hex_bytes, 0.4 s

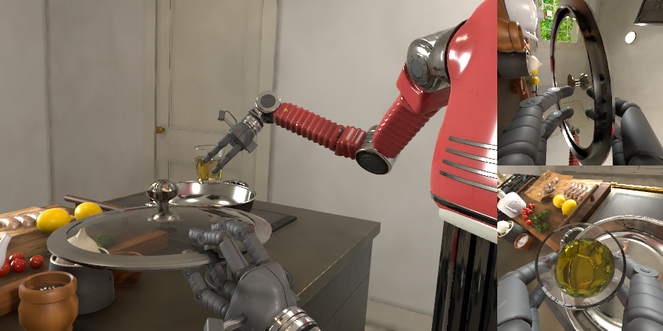R -96 213 1234, -66 69 -30, -15 27 95, 64, tips 19 -40 146, 18 40 146, -18 39 146, -18 -37 146. L -49 205 578, -65 -39 66, 27 -92 -28, 18, tips 18 17 146, 18 -18 146, -18 -17 146, -18 17 146. Camera 379, 1 17 99, 100 -4 0

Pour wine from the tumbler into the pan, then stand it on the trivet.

8007E384682F7CE9BE9BE800800800800800800800800800800800800800800800800800800F93800800800800800800800800800800800800
